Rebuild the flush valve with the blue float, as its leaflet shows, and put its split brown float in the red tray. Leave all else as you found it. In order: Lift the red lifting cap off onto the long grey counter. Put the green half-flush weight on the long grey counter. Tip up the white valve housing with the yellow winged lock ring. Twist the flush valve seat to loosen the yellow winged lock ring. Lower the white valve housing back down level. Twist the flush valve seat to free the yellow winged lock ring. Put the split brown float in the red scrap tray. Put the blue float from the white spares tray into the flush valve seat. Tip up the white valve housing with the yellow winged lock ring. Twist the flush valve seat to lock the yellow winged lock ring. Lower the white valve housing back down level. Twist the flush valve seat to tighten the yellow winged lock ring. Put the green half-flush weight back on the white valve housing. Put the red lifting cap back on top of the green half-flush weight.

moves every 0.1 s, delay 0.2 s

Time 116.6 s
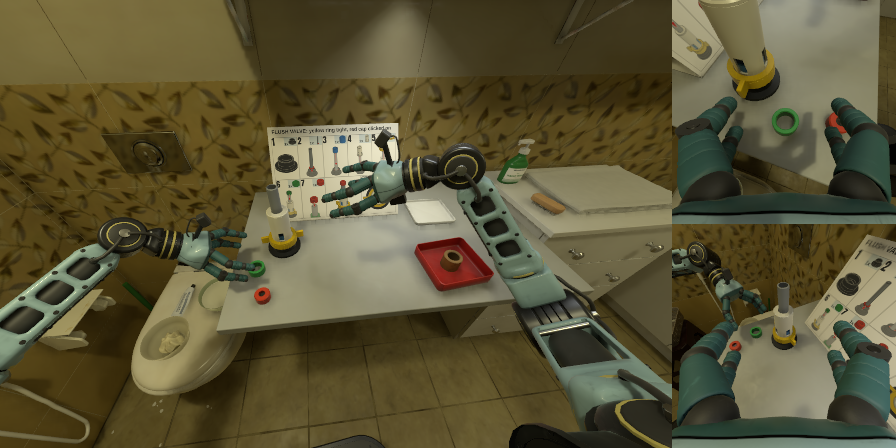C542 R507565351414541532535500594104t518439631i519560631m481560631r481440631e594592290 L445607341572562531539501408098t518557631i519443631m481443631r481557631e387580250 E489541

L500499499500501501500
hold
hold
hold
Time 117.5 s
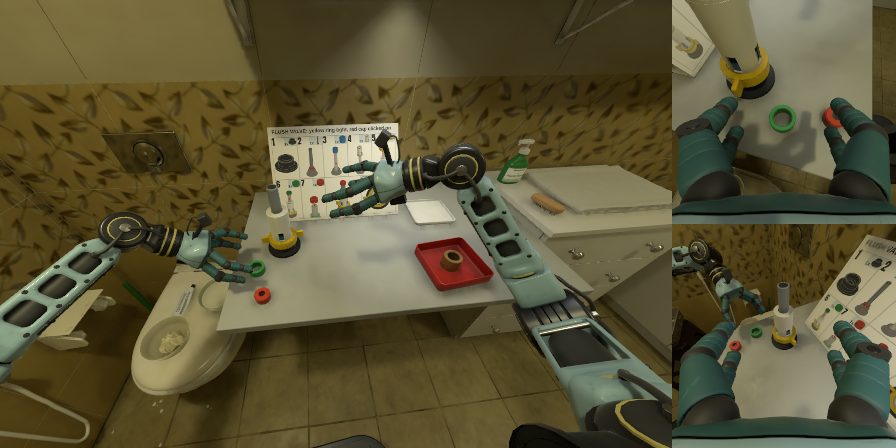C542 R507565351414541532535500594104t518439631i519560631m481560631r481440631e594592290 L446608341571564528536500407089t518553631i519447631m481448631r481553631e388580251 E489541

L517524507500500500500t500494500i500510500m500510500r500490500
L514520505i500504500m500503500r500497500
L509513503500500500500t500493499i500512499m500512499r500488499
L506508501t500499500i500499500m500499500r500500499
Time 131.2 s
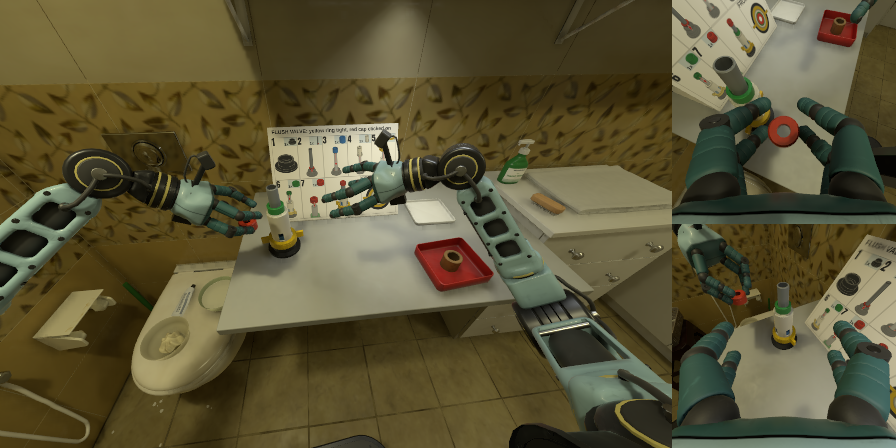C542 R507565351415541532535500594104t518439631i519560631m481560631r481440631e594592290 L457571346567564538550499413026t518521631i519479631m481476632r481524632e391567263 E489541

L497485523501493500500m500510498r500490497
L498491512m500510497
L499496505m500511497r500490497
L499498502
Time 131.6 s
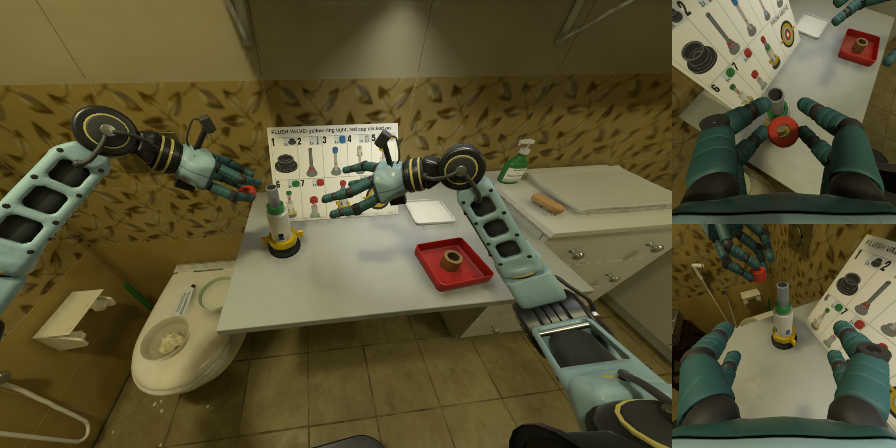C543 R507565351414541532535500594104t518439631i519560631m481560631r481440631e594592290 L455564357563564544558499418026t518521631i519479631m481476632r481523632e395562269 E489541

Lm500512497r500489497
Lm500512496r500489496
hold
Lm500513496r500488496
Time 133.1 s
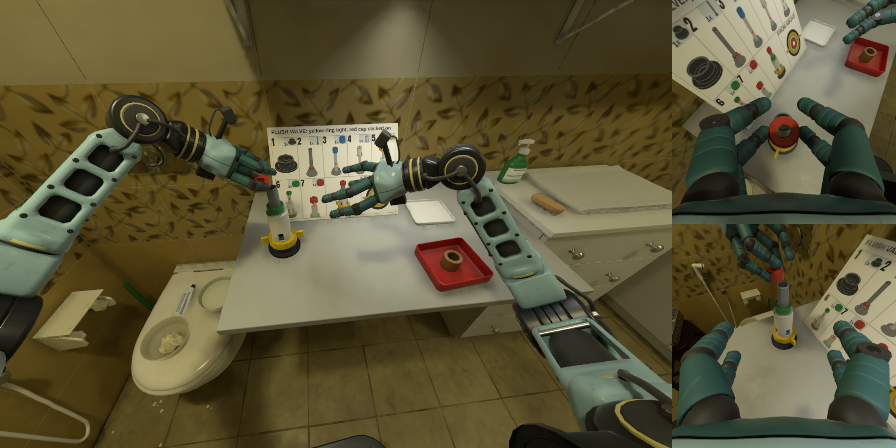C543 R507565351414541532535500594104t518439631i519560631m481560631r481440631e594592290 L465564366562565545559500419026t518521631i519479631m481477631r481524631e404560277 E489541

L502513501m500516495
L500512499
L500512499m500517495r500482495
L500511499
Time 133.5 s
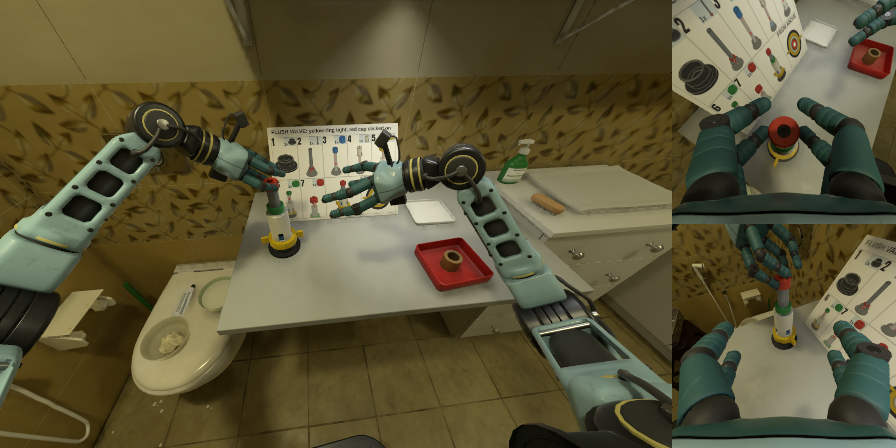C543 R507565351414541532535500594104t518439631i519560631m481560631r481440631e594592290 L466567367562565545559500419026t518521631i519479631m481477631r481523631e405562277 E489541

L500508499r500482495
Lm500518494r500482494
L500501499
L500494499m500519494r500481494
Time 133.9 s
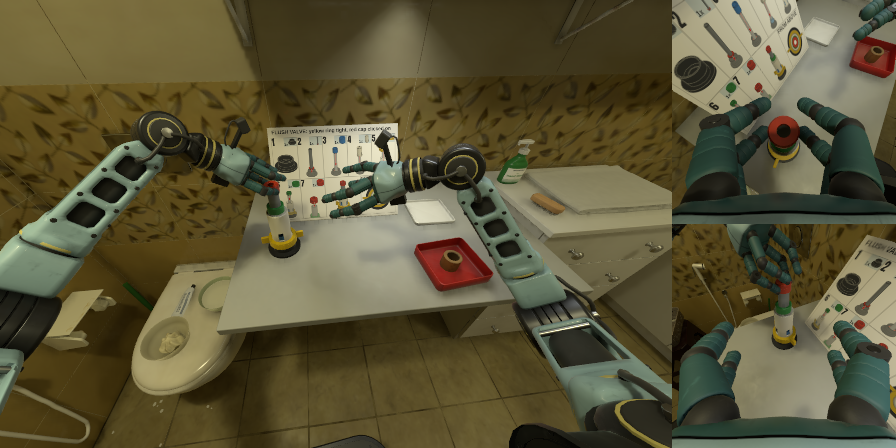C542 R507565351414541532535500594104t518439631i519560631m481560631r481440631e594592291 L466569367562564546559501419026t518521631i519479631m481476631r481523631e404563277 E489541

L500487499
L500481499
L500478498m500520494
L500479498r500480494
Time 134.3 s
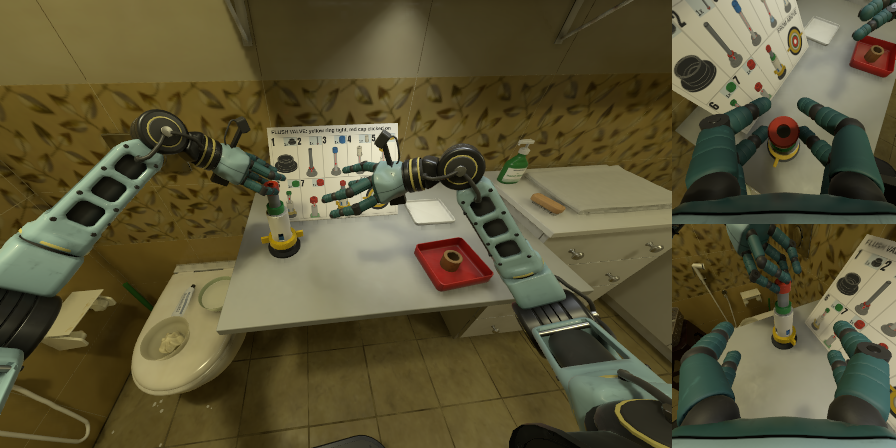C543 R507565351414541532535500594104t518439631i519560631m481560631r481440631e594592290 L466567367562565545559500419026t518521631i519479631m481476631r481523631e405561277 E489541

hold
L500492499m500521493r500480493
Lr500479493
hold
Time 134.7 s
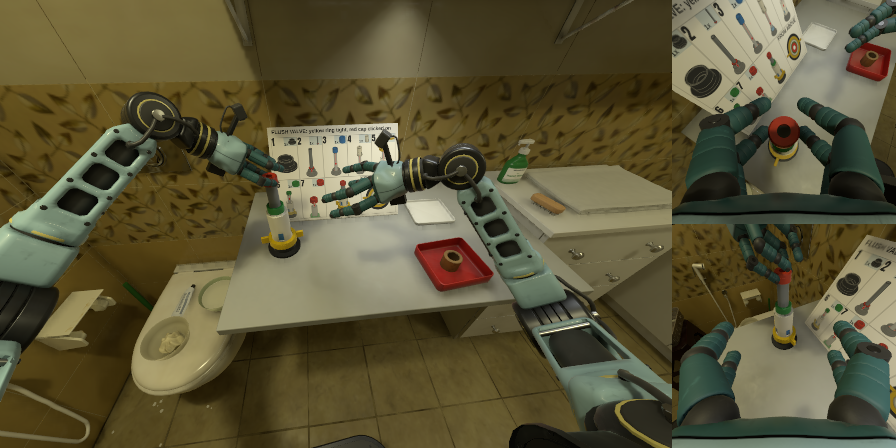C542 R507565351414541532535500594104t518439631i519560631m481560631r481440631e594592290 L466562367562565545559500419026t518521631i519479631m481477632r481523632e405559278 E489541

hold
L500506498m500522492r500478492
L500514498
L499519499
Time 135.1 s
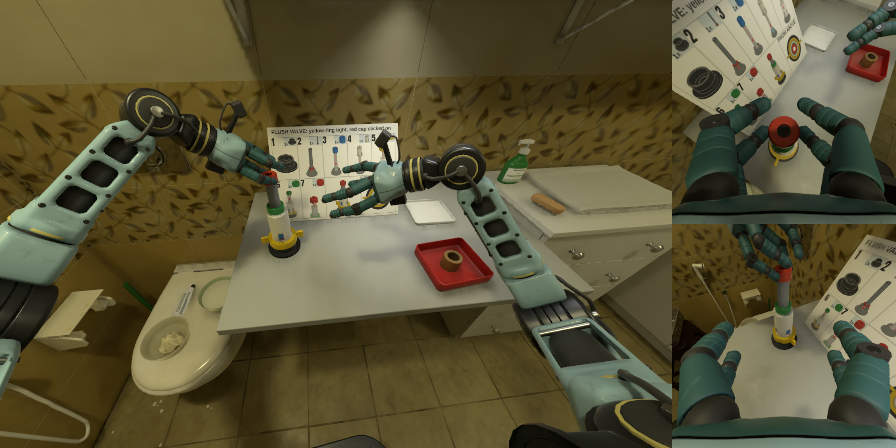C543 R507565351414541532535500594104t518439631i519560631m481560631r481440631e594592290 L466562367562565545559500419026t518521631i519479631m481477631r481523632e405559278 E489541

L499519499m500523492
L499514499r500477492
L500508498
Lm500523491r500477491
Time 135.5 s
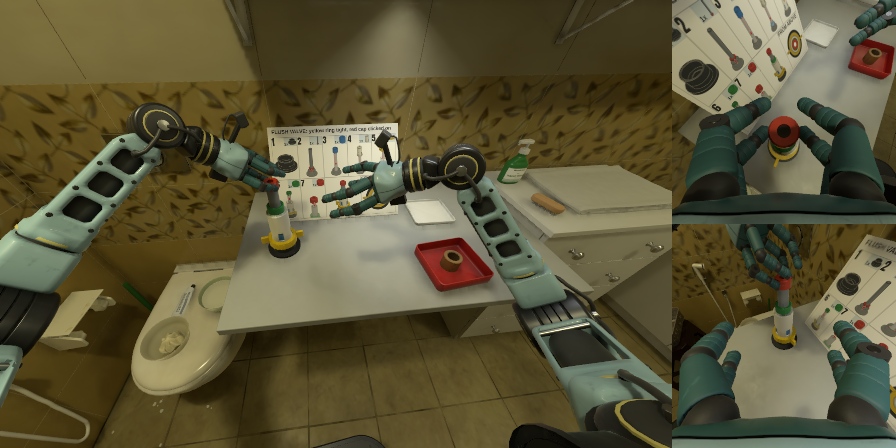C543 R507565351414541532535500594104t518439631i519560631m481560631r481440631e594592290 L466567367562564545559500419026t518521631i519479631m481477631r481523632e404562277 E489541

hold
Lm500524491r500476491
hold
Lt500506500i500494501m500518493r500481492
Lt500518500i500482501m500506496r500494496
Lt500521499i500479500m500498497r500501497
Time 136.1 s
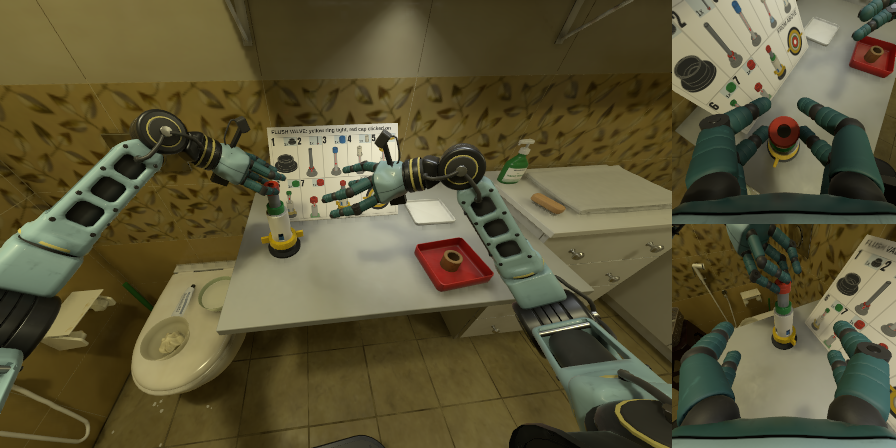C543 R507565351414541532535500594104t518439631i519560631m481560631r481440631e594592290 L466568367562565545559500419028t518522631i519478631m481477631r481523632e404562277 E489541

Lt500516499m500495498r500505498
Lm500492499r500508499
Lt500502500i500496500m500489501r500511500
Lm500486501r500514501
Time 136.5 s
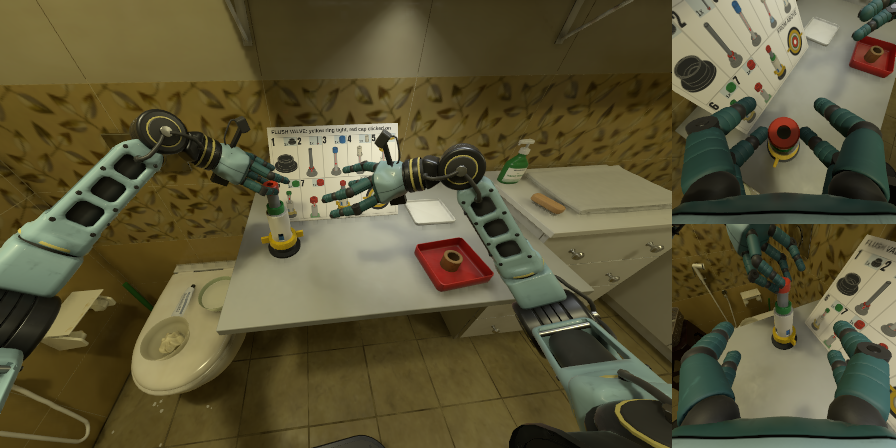C543 R507565351414541532535500594104t518439631i519560631m481560631r481440631e594592290 L466568367562565545559500419066t518542631i519460631m481474629r481526629e404562277 E489541

Lm500488502r500512502
hold
hold
L498499498m500498500r500502500
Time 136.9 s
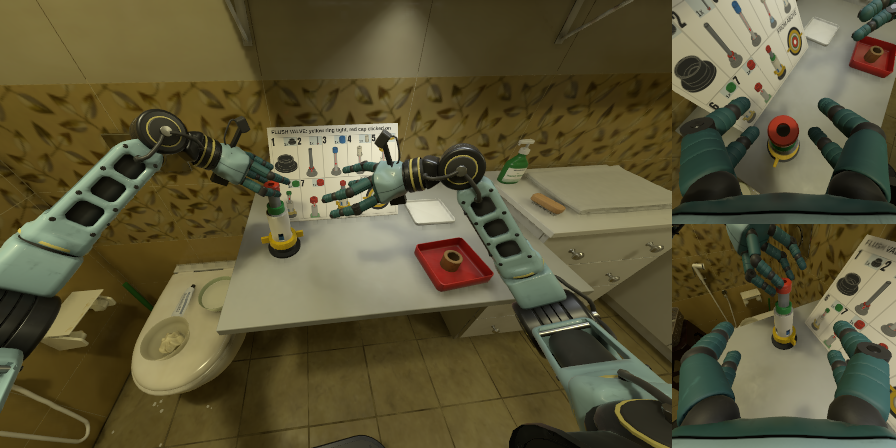C543 R507565351414541532535500594104t518439631i519560631m481560631r481440631e594592290 L466568367562565545559500419070t518543631i519457631m481460631r481540631e404562277 E489541

L490497492
L479495483
L464492472
L453490464
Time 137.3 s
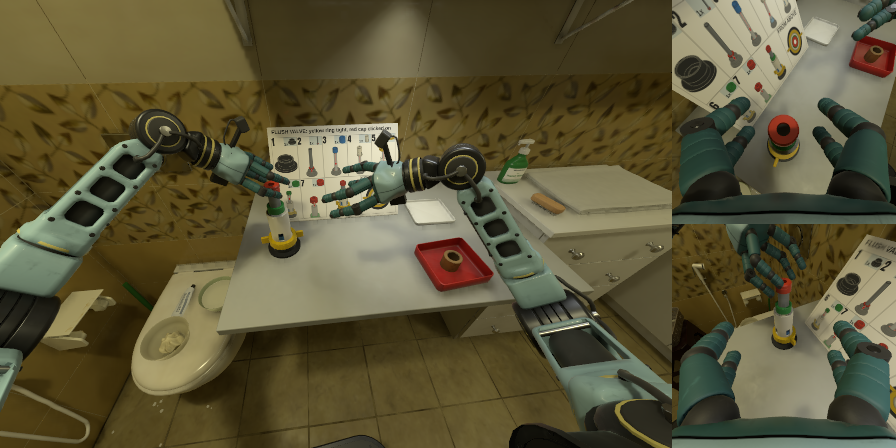C543 R507565351414541532535500594104t518439631i519560631m481560631r481440631e594592290 L465568366562565545559500419070t518543631i519457631m481457631r481543631e402563275 E489541

L447489459
L446490459
L454491464
L464494472
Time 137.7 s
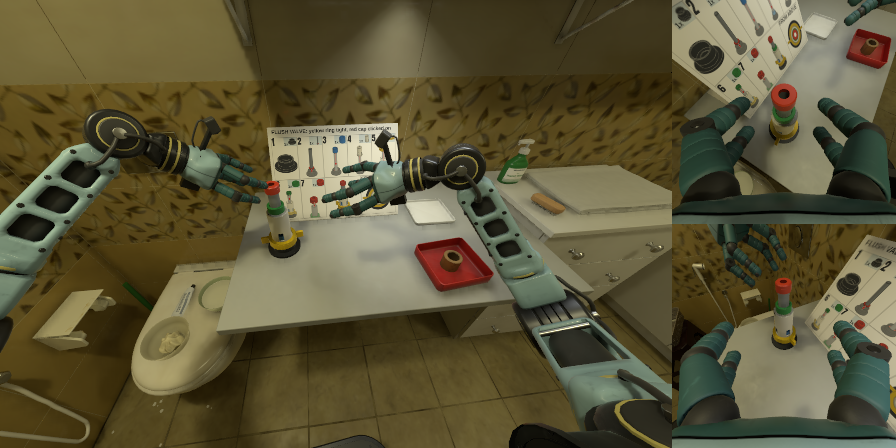C542 R507565351414541532535500594104t518439631i519560631m481560631r481440631e594592290 L451565356562564546559501420070t518543631i519457631m481457631r481543631e392564265 E489541

L478496482
L489498490
hold
hold
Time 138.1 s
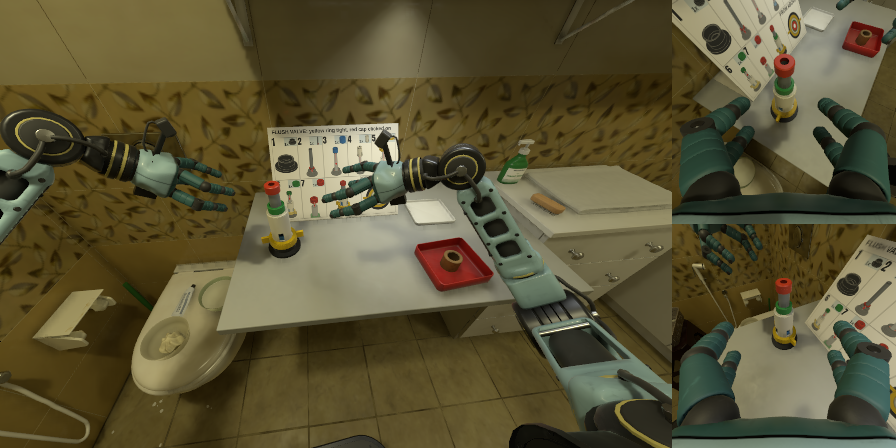C542 R507565351414541532535500594104t518439631i519560631m481560631r481440631e594592290 L441564348562564546559500419070t518543631i519457631m481457631r481543631e387564258 E489541

hold
hold
hold
hold
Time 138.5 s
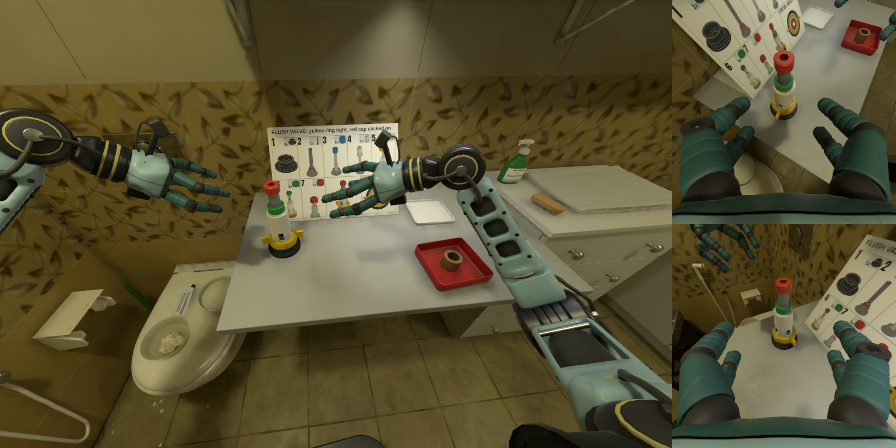C542 R507565351414541532535500594104t518439631i519560631m481560631r481440631e594592290 L440563348562564545559500419070t518543631i519457631m481457631r481543631e386564258 E489541

hold
hold
hold
hold
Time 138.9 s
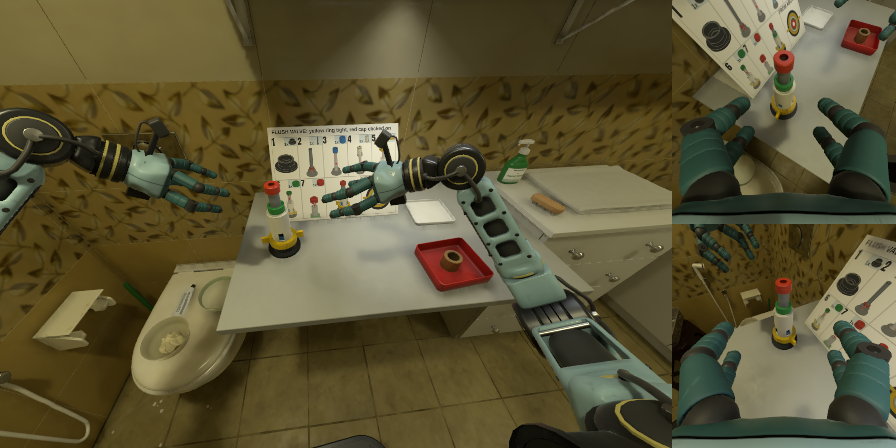C542 R507565351414541532535500594104t518439631i519560631m481560631r481440631e594592290 L440563348562565545559500419070t518543631i519457631m481457631r481543631e386563258 E489541

hold
hold
hold
hold
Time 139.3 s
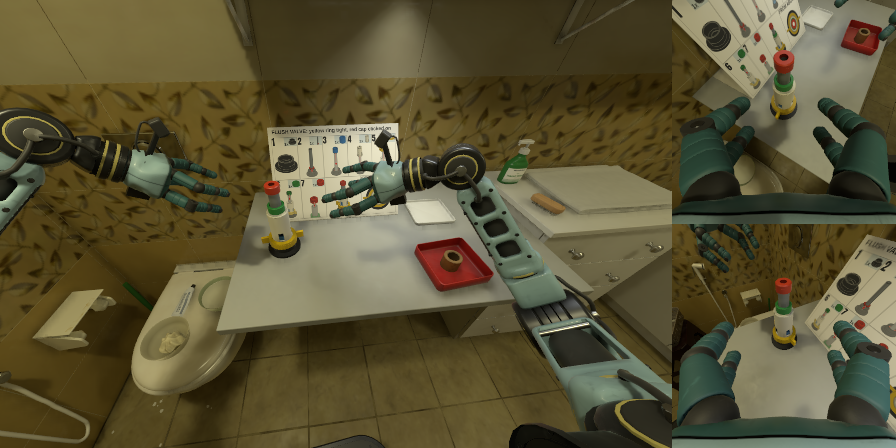C542 R507565351414541532535500594104t518439631i519560631m481560631r481440631e594592290 L440563348562565545559500419070t518543631i519457631m481457631r481543631e386563258 E489541

done
